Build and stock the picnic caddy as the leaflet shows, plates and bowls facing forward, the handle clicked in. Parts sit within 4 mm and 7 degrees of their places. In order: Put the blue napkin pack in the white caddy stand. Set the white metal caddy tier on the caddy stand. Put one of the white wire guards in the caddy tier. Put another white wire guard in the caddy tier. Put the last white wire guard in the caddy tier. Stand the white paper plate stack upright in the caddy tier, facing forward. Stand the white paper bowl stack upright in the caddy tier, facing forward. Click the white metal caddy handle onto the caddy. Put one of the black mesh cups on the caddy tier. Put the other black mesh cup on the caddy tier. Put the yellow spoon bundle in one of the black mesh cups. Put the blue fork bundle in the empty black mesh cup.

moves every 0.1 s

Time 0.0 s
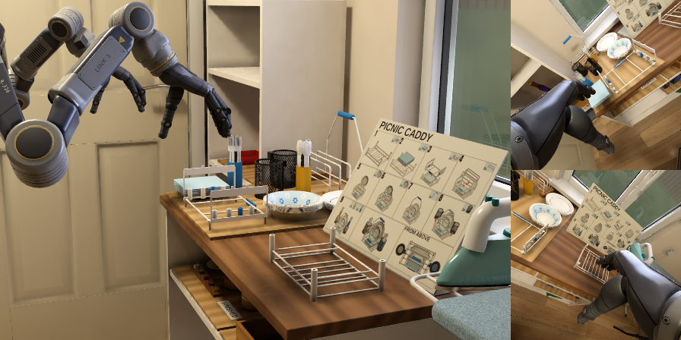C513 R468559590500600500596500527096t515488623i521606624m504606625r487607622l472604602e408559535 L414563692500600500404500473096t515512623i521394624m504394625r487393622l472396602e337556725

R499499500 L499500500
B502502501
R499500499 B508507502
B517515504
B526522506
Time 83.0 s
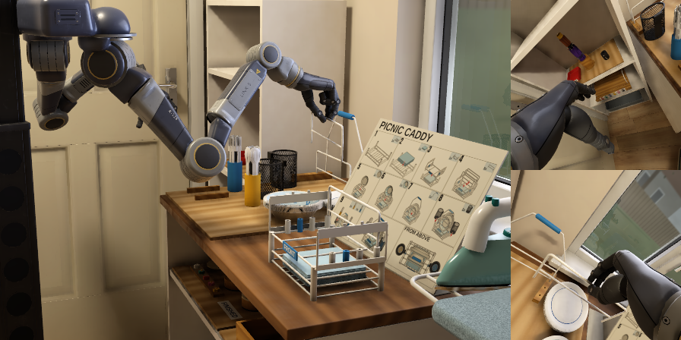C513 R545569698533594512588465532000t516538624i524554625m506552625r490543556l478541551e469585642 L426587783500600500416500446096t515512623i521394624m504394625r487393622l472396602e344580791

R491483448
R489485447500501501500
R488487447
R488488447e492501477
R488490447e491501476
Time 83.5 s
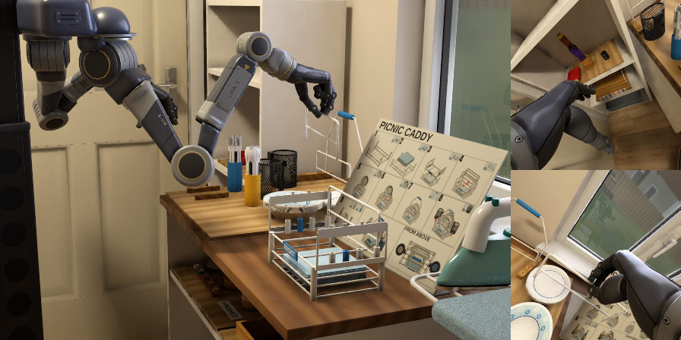C513 R539561670532594512589466531000t516538624i524554625m506552625r490543556l478541551e464586630 L426587783500600500416500446096t515512623i521394624m504394625r487393622l472396602e344580791

R488492447
R488494446
R489496446
R491499446
R493501445500501500500
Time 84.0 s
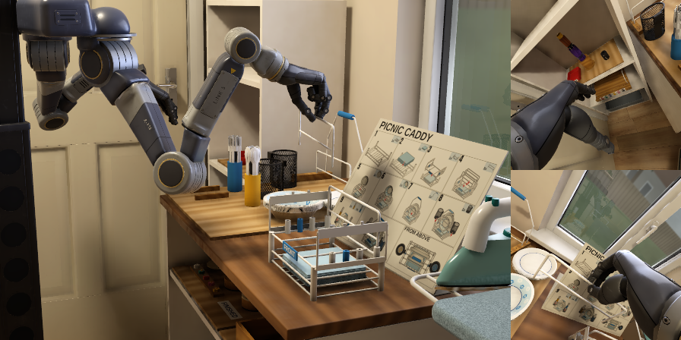C513 R532559637532594512589466531000t516538624i524554625m506552625r490543556l478541551e458587620 L426587783500600500416500446096t515512623i521394624m504394625r487393622l472396602e344580791

R496503445t500510496m500494497
R499505445
R502506446
R504508446e493493482
R506510447
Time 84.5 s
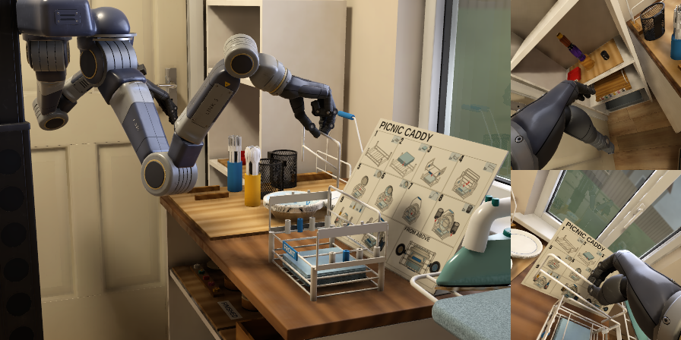C513 R532563608532594512589466531000t516538624i524554625m507552625r490543556l478541551e453585611 L427587783500600500416500446096t515512623i521394624m504394625r487393622l472396602e344580791

R507511447
R508515451
R509521456
R507527469
R502530485
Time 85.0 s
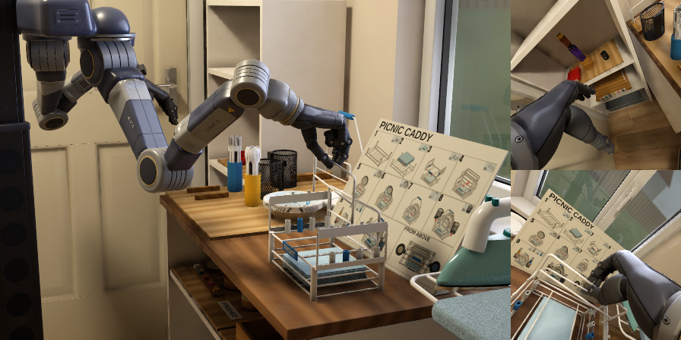C513 R536573586532594512589466531000t516538624i524554625m507552625r490543556l478541551e452582605 L427587783500600500416500446096t515512623i521394624m504394625r487393622l472396602e344580791

R499528498
R498520502
R499510501
R499503500
hold
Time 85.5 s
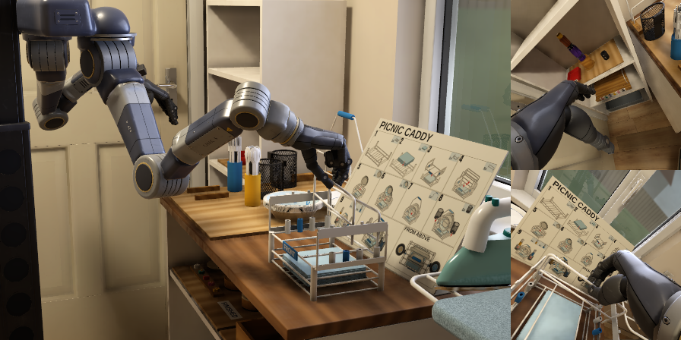C513 R536582585532594512589466531000t516538624i524554625m507552625r490543556l478541551e449586608 L427587783500600500416500446096t515512623i521394624m504394625r487393622l472396602e344580791

hold
hold
hold
R498498501
R498498502
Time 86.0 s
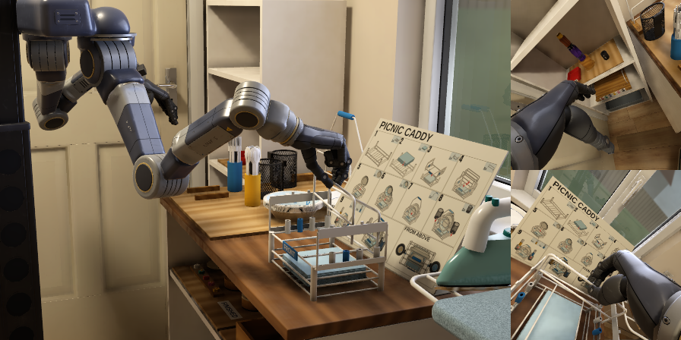C513 R536582585532594512589466531000t516538624i524554625m507552625r490543556l478541551e449586608 L427587783500600500416500446096t515512623i521394624m504394625r487393622l472396602e344580791

hold
hold
hold
R499501500499498499500
R500502500499497499500
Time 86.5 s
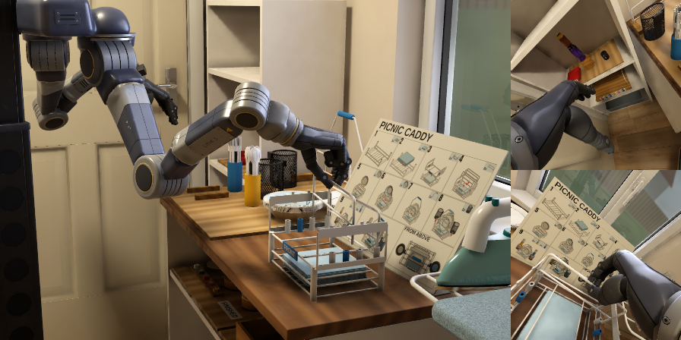C513 R536583586532594512588466532000t516538624i524554625m507552625r490543556l478541551e449586609 L427587783500600500416500446096t515512623i521394624m504394625r487393622l472396602e344580791

R501503500498495499500
R501504500498494499500
R501504499498496500500
R500502499499497500500
hold
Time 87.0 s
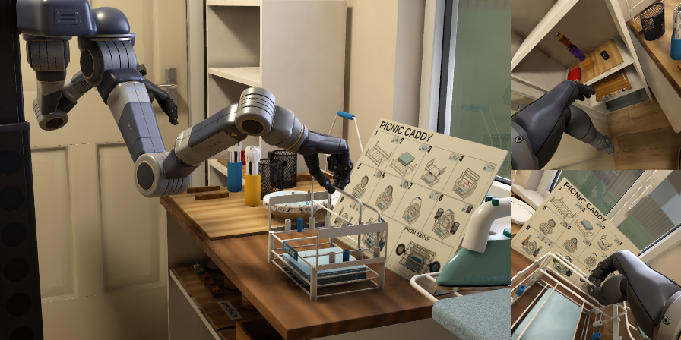C513 R537585585532594512585466540000t516538624i524554625m507552625r490543556l478541551e450585608 L427587783500600500416500446096t515512623i521394624m504394625r487393622l472396602e344580791

hold
hold
R499499501500501499500
R499500501
R500501501
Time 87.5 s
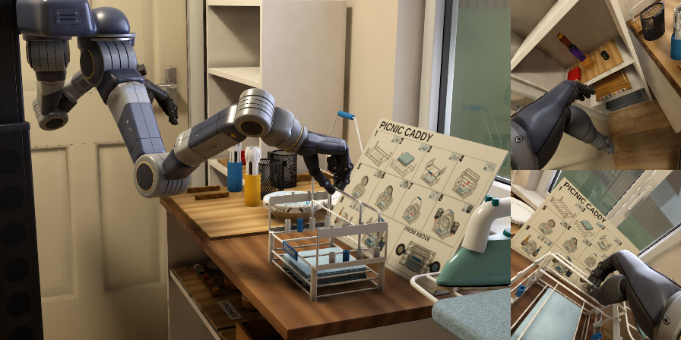C513 R537585586533594511585465539000t516538624i524554625m507552625r490543556l478541551e450585608 L427587783500600500416500446096t515512623i521394624m504394625r487393622l472396602e344580791

R500502501
Rt500510497m499493496
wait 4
R499500500
hold
R499500500
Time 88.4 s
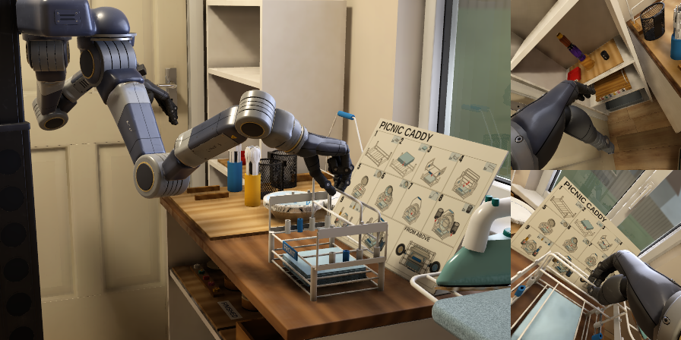C513 R538586586533594511585465539000t515537624i524554625m506552624r490543556l478541551e450586608 L427587783500600500416500446096t515512623i521394624m504394625r487393622l472396602e344580791

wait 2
R499500499
R499499498
R498499499501499500500
hold
R499499500499500500500
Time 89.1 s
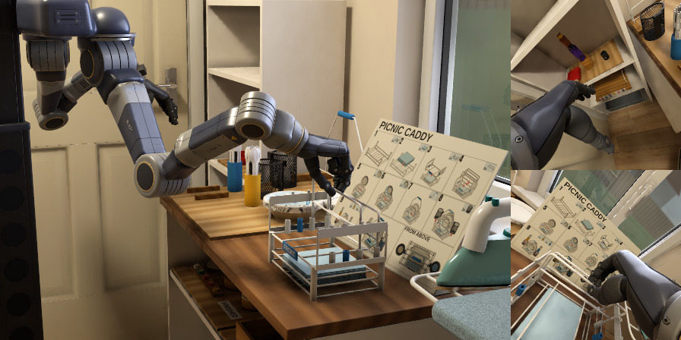C513 R537586585532594513585465540000t515537624i524554625m506552624r490543556l478541551e450585608 L427587783500600500416500446096t515512623i521394624m504394625r487393622l472396602e344580791

R499500501499501500500
hold
R499500501499501500500
hold
R499500501
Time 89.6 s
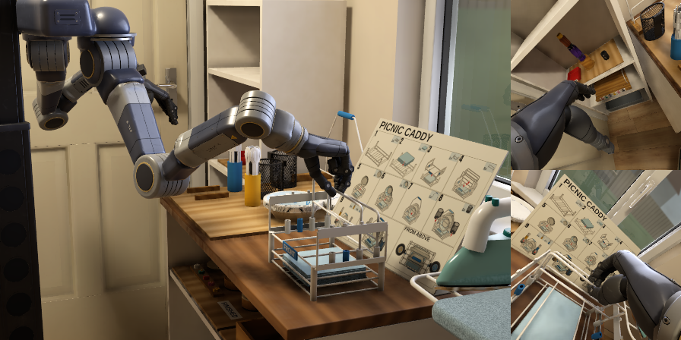C513 R538586585533594510586466539000t515537624i524554625m506552624r490543556l478541551e450586608 L427587783500600500416500446096t515512623i521394624m504394625r487393622l472396602e344580791

hold
hold
R498499500501499500500i500497499m499494497
R498499499
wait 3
R499500501499500499500
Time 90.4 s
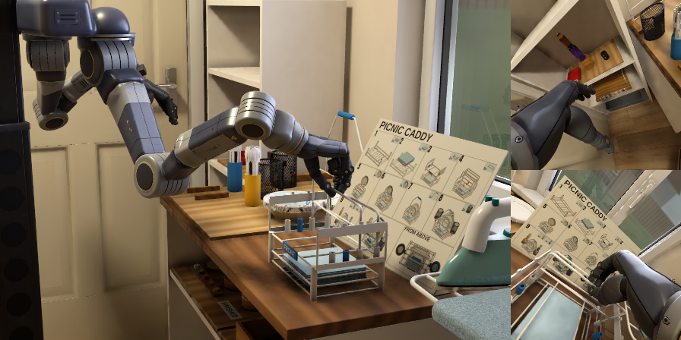C513 R538587585532594512585466540000t515537624i524554625m506552624r490543556l478541551e450585608 L427587783500600500416500446096t515512623i521394624m504394625r487393622l472396602e344580791

hold
R499500502499500499500i499497499m500495498
hold
hold
hold
R498500500
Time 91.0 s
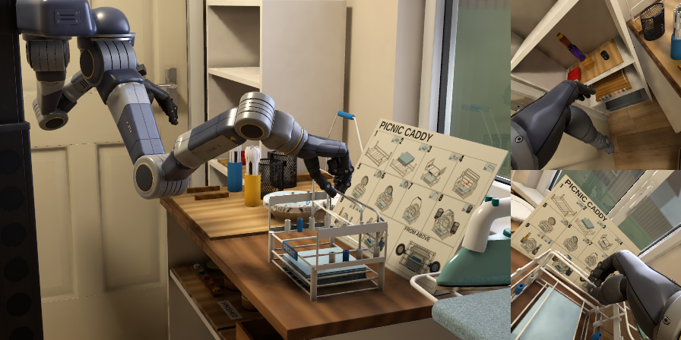C513 R538587585533594510585465540000t515538624i524554625m506552625r490543556l478541551e449586609 L427587783500600500416500446096t515512623i521394624m504394625r487393622l472396602e344580791

R498499499501499501500
hold
R499499500500500500500
hold
R499500501499501499500
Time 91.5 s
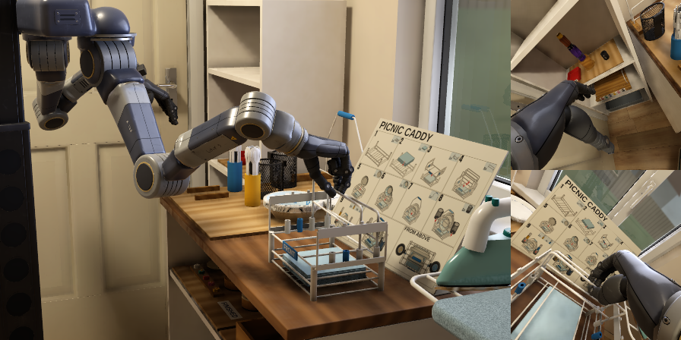C513 R538587585533594511585466540000t515538624i524554625m506552625r490543556l478541551e450586608 L427587783500600500416500446096t515512623i521394624m504394625r487393622l472396602e344580791

R499501502498501499500
hold
hold
hold
R499500500500499500500
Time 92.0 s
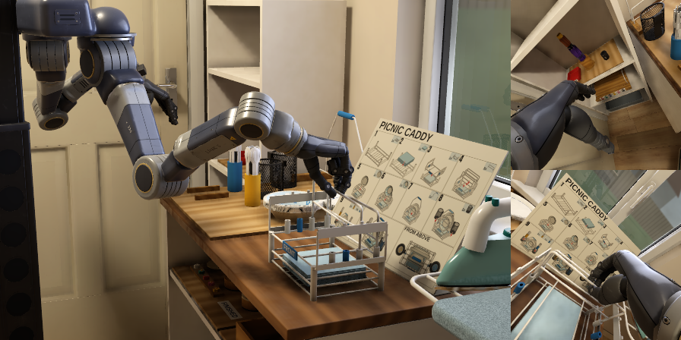C513 R538587585533594509585466540000t515538624i524554625m506552625r490543556l478541551e449586609 L427587783500600500416500446096t515512623i521394624m504394625r487393622l472396602e344580791

R498499499501499500500t502509497i499496498
hold
hold
R499500501499500500500
R499500502
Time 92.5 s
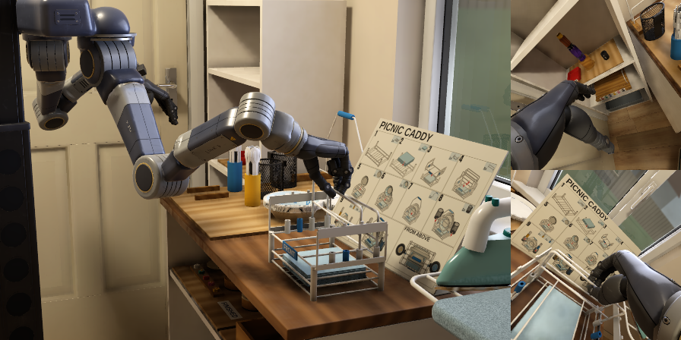C513 R537587585533594509585466541000t516538624i524554625m506552625r490543556l478541551e449586609 L427587783500600500416500446096t515512623i521394624m504394625r487393622l472396602e344580791

R499500502499500499500
R499501502499501499500
hold
hold
Rt500505499m500498499
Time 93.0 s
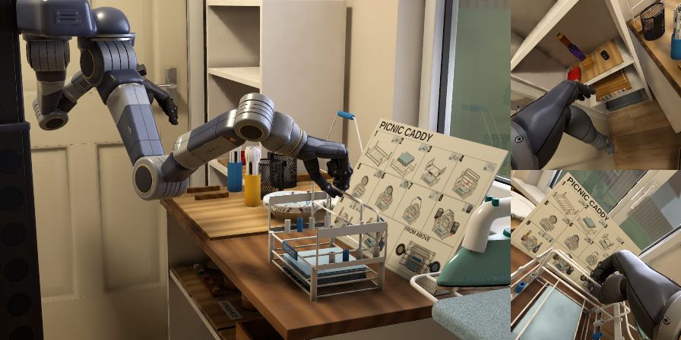C513 R538588586534594508585466541000t516542623i524552624m506549624r490543556l478541551e449587610 L427587783500600500416500446096t515512623i521394624m504394625r487393622l472396602e344580791

hold
Ri499497499
Rt500506498
R499498500
R499497499m500497499
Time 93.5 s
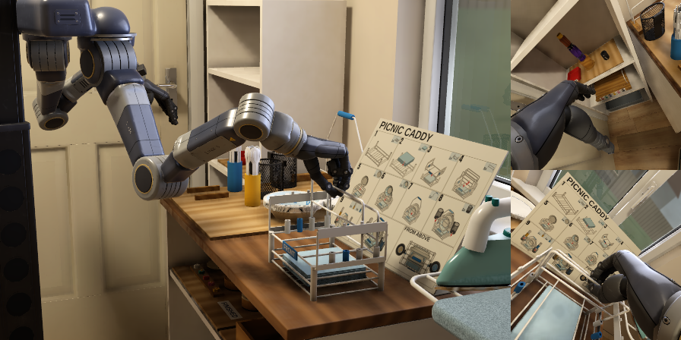C513 R538588586534594508585466540000t516542623i523552624m506550624r490543556l478541551e449587610 L427587783500600500416500446096t515512623i521394624m504394625r487393622l472396602e344580791

hold
hold
Rt500507497i499497499
hold
R498499501
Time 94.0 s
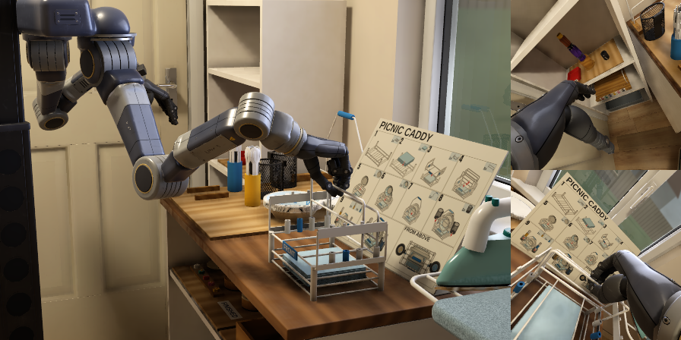C513 R538587585534594508585466540000t516542623i523552624m506549624r490543556l478541551e449587609 L427587783500600500416500446096t515512623i521394624m504394625r487393622l472396602e344580791

R498499502499502500500
R498500503
R498501503499502499500
R499502502
R500502501
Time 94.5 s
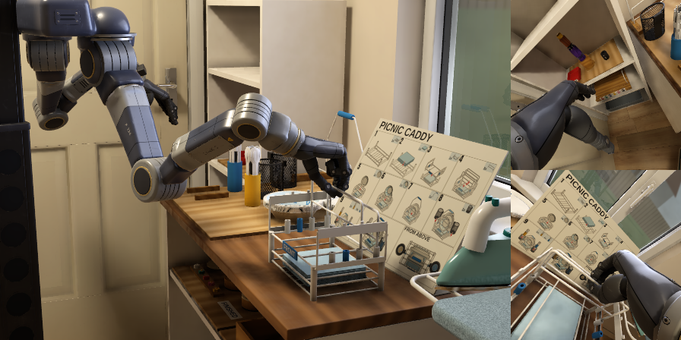C513 R538588587535594506586466538000t516543623i523552624m506549624r490543556l478541551e448588611 L427587783500600500416500446096t515512623i521394624m504394625r487393622l472396602e344580791

R500501500
hold
hold
hold
R498504500
R498509500
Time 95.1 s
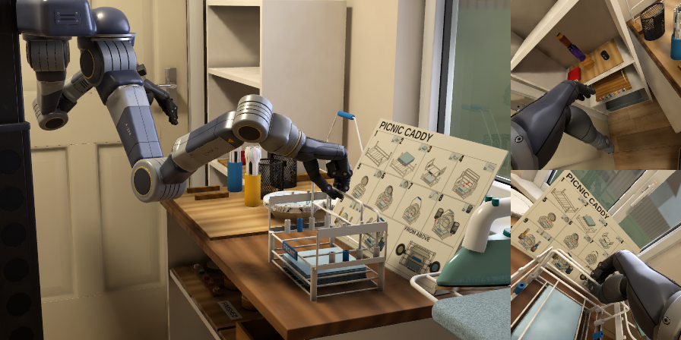C513 R538589586535594506586466538000t516543623i523552624m506549624r490543556l478541551e448589611 L427587783500600500416500446096t515512623i521394624m504394625r487393622l472396602e344580791

R499511500
R499510500
hold
hold
R499499500
hold
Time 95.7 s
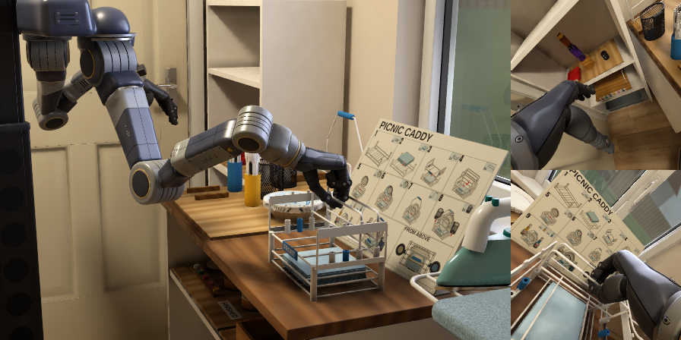C513 R538594586535594506586466538000t516543623i523552624m506549624r490543556l478541551e447590613 L427587783500600500416500446096t515512623i521394624m504394625r487393622l472396602e344580791

hold
hold
Rt500501500i500499500m500503500r500499502l500500502
Rt499496501i500502501m500505501r500498506l500499503
Rt499488502i501510501m500512501r500499504l501498506
Rt499490501
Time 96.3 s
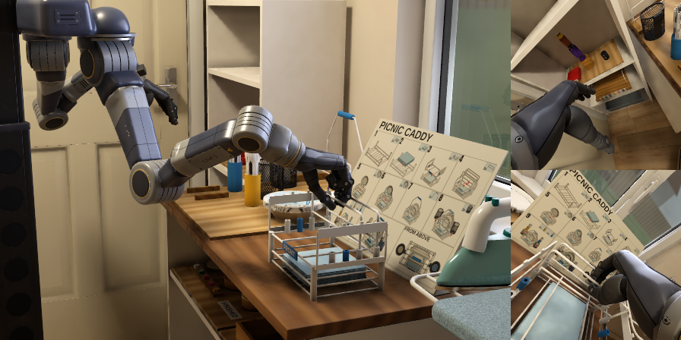C513 R538594586535594506586466538008t515535624i524558625m506558625r490541561l479540556e447590613 L427587783500600500416500446096t515512623i521394624m504394625r487393622l472396602e344580791

Rm500507500r500498504l500500503
Rl500500502
Rt500499500
Rr500500502
Rl500500501
hold
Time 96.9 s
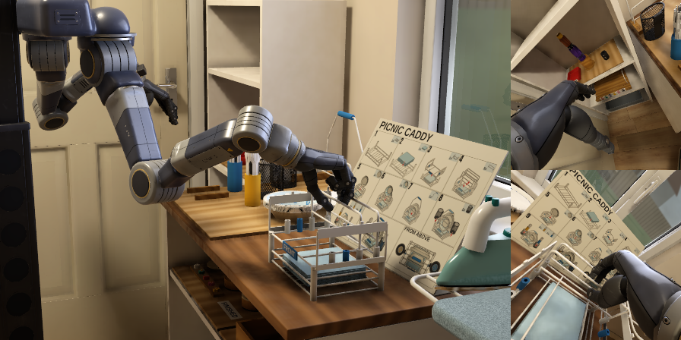C513 R538594586535594506586466538016t515531624i524562625m506562625r490540565l478539559e447590613 L427587783500600500416500446096t515512623i521394624m504394625r487393622l472396602e344580791

Rr500501501
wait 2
R496491499t500499500m500501500e499498495
R493482501e499497493
R492474511
R494470525
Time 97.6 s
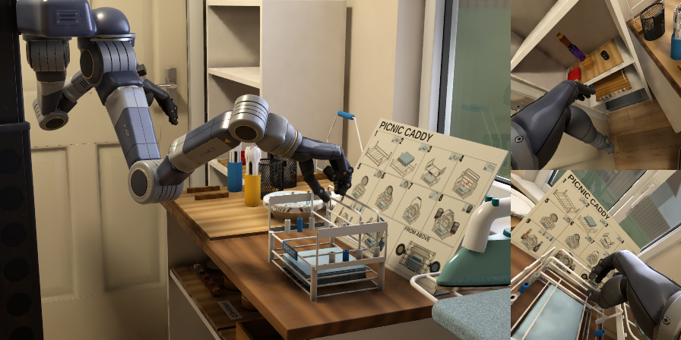C513 R536587588535594505586466538017t515530624i524562625m506563625r490540566l478540559e446590611 L427587783500600500416500446096t515512623i521394624m504394625r487393622l472396602e344580791

R499472541
R503476554500500501500
R504482560501500501500
R504487562502500501500
R504492562502500501500
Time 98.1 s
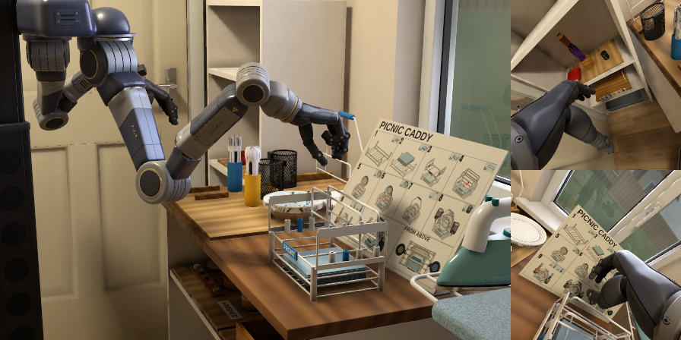C513 R538576616533594506586467538018t515530624i524562625m506563625r490540566l478540559e450592618 L427587783500600500416500446096t515512623i521394624m504394625r487393622l472396602e344580791

R504496562501501501500
R503501562502501501500
R503505562
R502509562502500500500e500506518
R502510562502501500500e500505517
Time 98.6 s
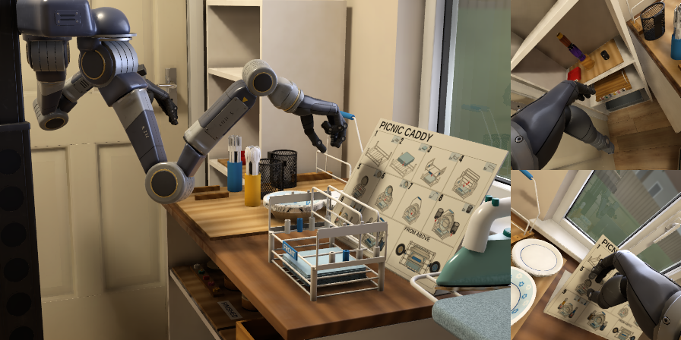C513 R541577647532594508587467536018t515530624i524562625m506563625r490540566l478540559e452595629 L427587783500600500416500446096t515512623i521394624m504394625r487393622l472396602e344580791

R502511561502501500500
R503512561502501500500
R504513561
R504513561502500500500
R504512560
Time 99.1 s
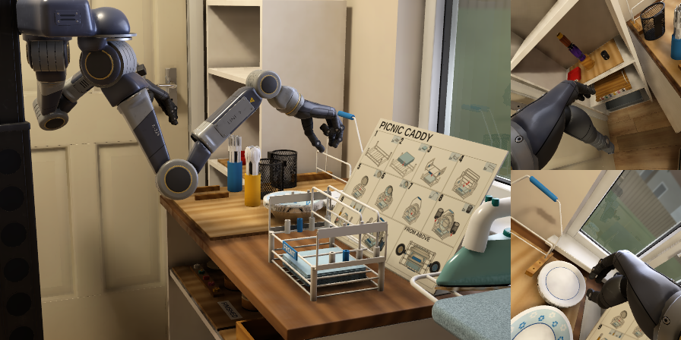C513 R544584685531594511588467533018t515530624i524562625m506563625r490540566l478540559e455595639 L426587783500600500416500446096t515512623i521394624m504394625r487393622l472396602e344580791

R505511560
R505511561
R505511561
R506511560e518485525
R507511560
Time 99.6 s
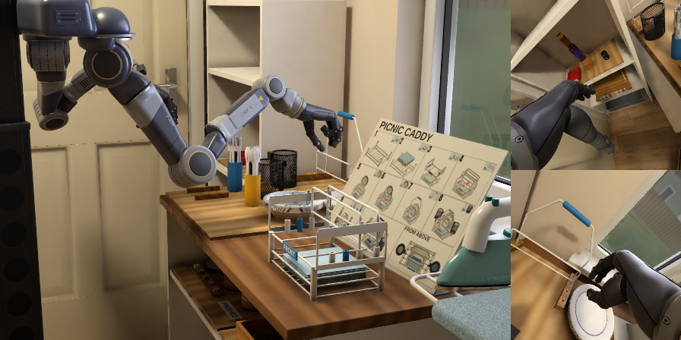C513 R548591718531594511588467533018t515530624i524562625m506563625r490540566l478540559e463590652 L426587783500600500416500446096t515512623i521394624m504394625r487393622l472396602e344580791

R507512559
R507512557
R507512547
R506511535
R506511520
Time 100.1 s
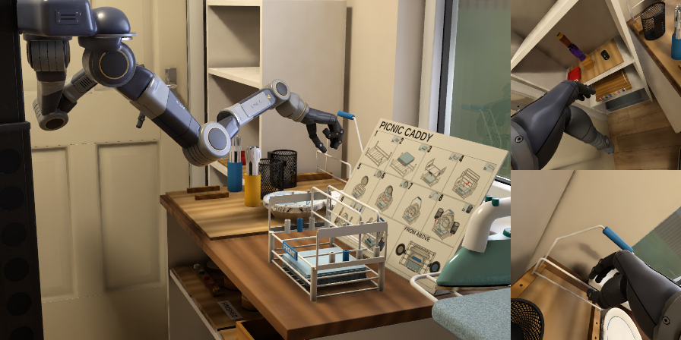C513 R553598746532594511588467533018t515530624i524562625m506563625r490540566l478540559e470580669 L426587783500600500416500446096t515512623i521394624m504394625r487393622l472396602e344580791

R505510507
R503507500501501500500
hold
hold
hold
hold
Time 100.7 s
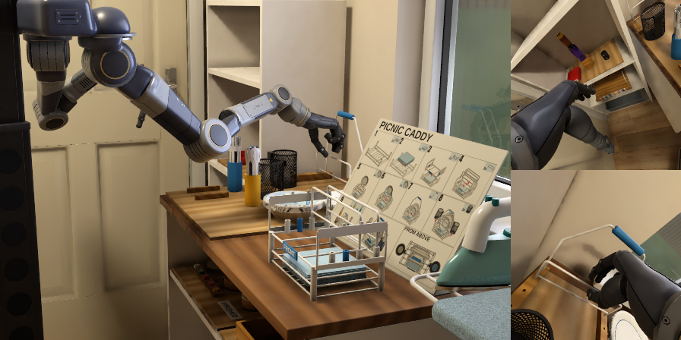C513 R554601748532594512588466532018t515530624i524562625m506563625r490540566l478540559e470579671 L426587783500600500416500446096t515512623i521394624m504394625r487393622l472396602e343580791

hold
R500499498
hold
R500499499
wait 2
R501504500
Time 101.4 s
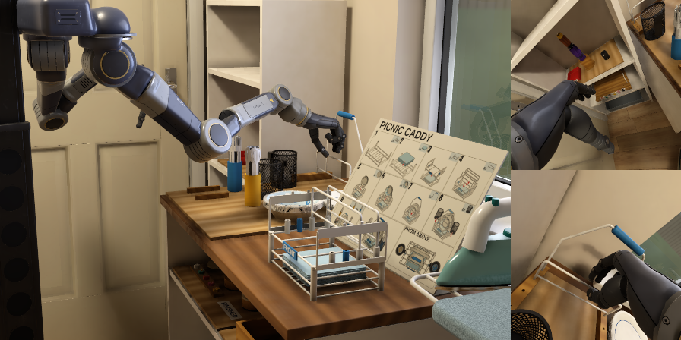C513 R555601748532594512588466532018t515530624i524562625m506563625r490540566l478540559e470579671 L426587783500600500416500446096t515512623i521394624m504394625r487393622l472396602e344580791

R503508500501499499500
R503509500
R503508499500500500500
R501504500
hold
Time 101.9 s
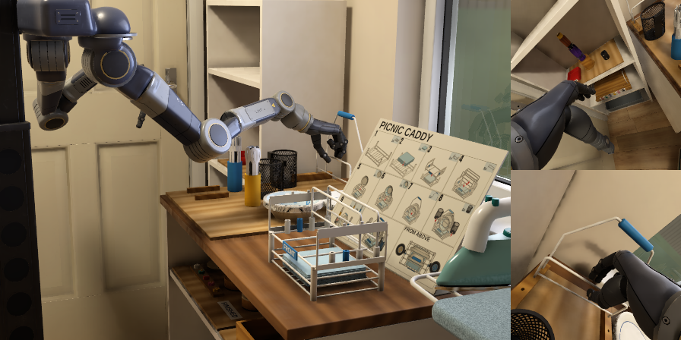C513 R556606749532594512588466533018t515530624i524562625m506563625r490540566l478540559e470579671 L426587783500600500416500446096t515512623i521394624m504394625r487393622l472396602e344580791

hold
hold
Rt500505500i500495500m500496500
hold
Ri500494500m500495500
Rt500504500i499494500m500495500
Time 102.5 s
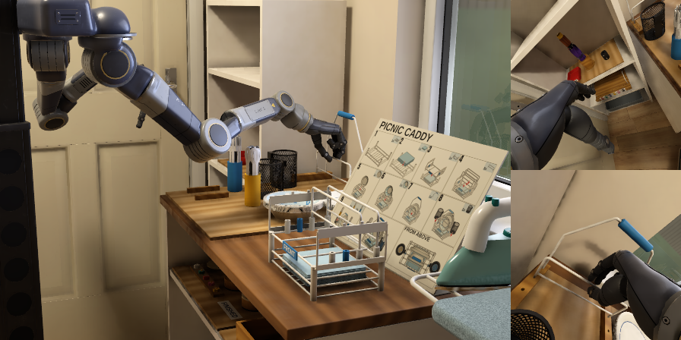C513 R556605749532594512588466533008t515535624i524557626m506558625r490540566l478540559e470579671 L426587783500600500416500446096t515512623i521394624m504394625r487393622l472396602e344580791

Rt500504500i499494500m500495500
Rt500504500i500495499m500495500
Rt500499500i500498499m500495500
Rt500503499i500497499m500500499
Rt501508498i499496499m500499499r500500499l501500499
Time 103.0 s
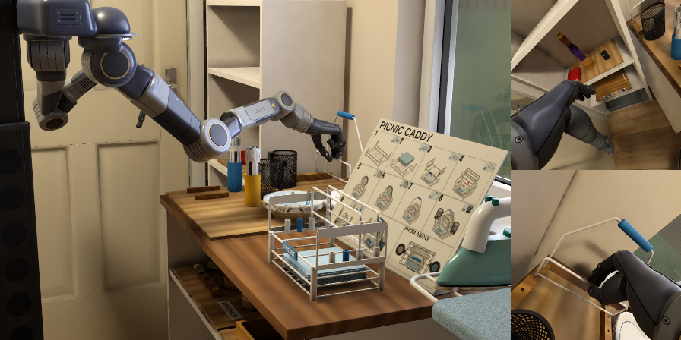C513 R556605749532594512588466533002t515536625i524553626m506554625r490540566l478540559e470579671 L426587783500600500416500446096t515512623i521394624m504394625r487393622l472396602e344580791

Rt501513496i498494498m500498498r500500497l501500497
Ri498493498m500496498
Rt501512496i498492497m500495498r500500497l501500497
R499495499t501511496r500500497
R499488499r500500497l500500498
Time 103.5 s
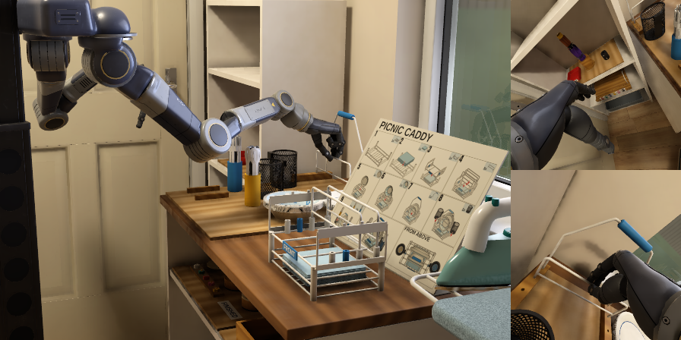C513 R556604749532594512588466533000t515538624i524553626m507553625r490540562l479540555e470579671 L426587783500600500416500446096t515512623i521394624m504394625r487393622l472396602e344580791

R500480499m499496498r500500497l500500498
R499475499
R497474494r500501497l500501498
R495477486
R490483473e500509481
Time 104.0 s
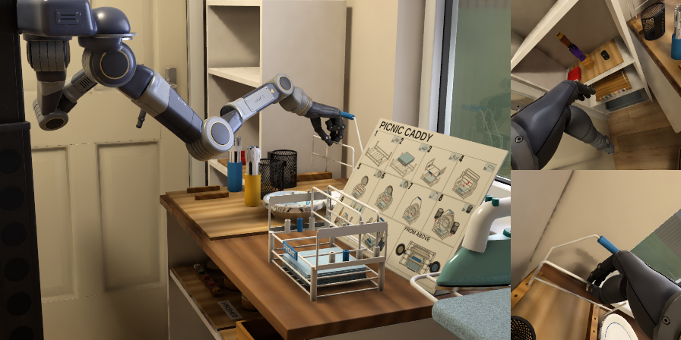C513 R554592745532594512588466533000t514538624i524552626m506554625r490541558l479541553e471578670 L426587783500600500416500446096t515512623i521394624m504394625r487393622l472396602e343580791

R486489459t502512496i498494498r499501498l500501498
R483492450
R483493447
R484493447t503512496r500502499
R485491448
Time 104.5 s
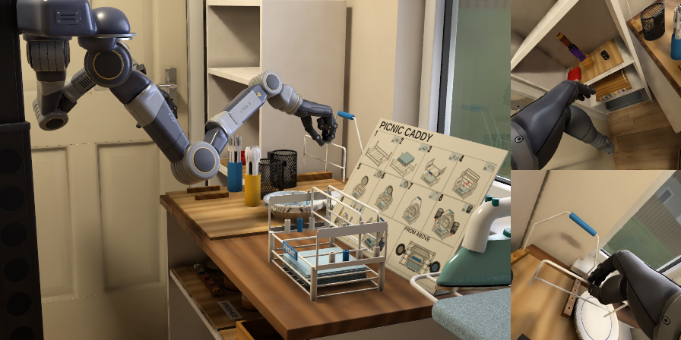C513 R546588721532594513588465533000t515538624i524552626m506554625r490542556l478542551e464590654 L426587783500600500416500446096t515512623i521394624m504394625r487393622l472396602e344580791

R486489448
R487487447
R489485447e489507479
R490482448e493504480
R492480449500501500500e496501482
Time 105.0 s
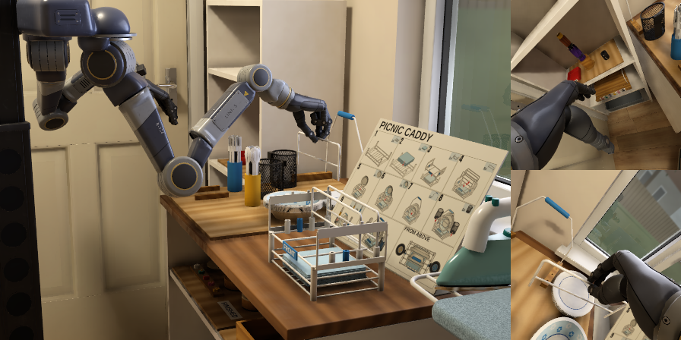C513 R539581694532594513588465533000t515538624i524552626m506554625r490543556l478542551e456595642 L426587783500600500416500446096t515512623i521394624m504394625r487393622l472396602e344580791

R493478450
R494476450
R495475451
R496475451
R497476450
